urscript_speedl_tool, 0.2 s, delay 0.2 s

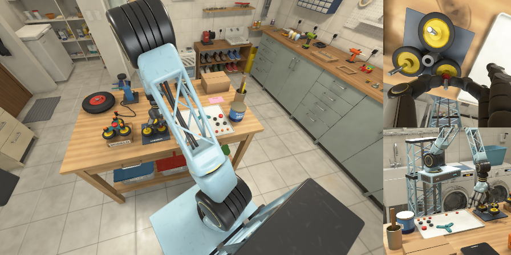R -203 747 652, 0 100 0, 87 0 49, 12, tips 0 -21 159, 30 98 175, 0 15 160, -30 95 176. Camera 1711, 0 76 65, 100 0 0

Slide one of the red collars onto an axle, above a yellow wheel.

speedl(in_tool([0.000, 0.000, 0.000, 0.00, 0.00, 0.00]), a=5)
rq_move(250)
set_thumb([0.000, -0.009, 0.006])
set_index([0.000, 0.000, 0.000])
set_middle([0.000, 0.023, 0.013])
set_ring([0.000, 0.000, 0.000])
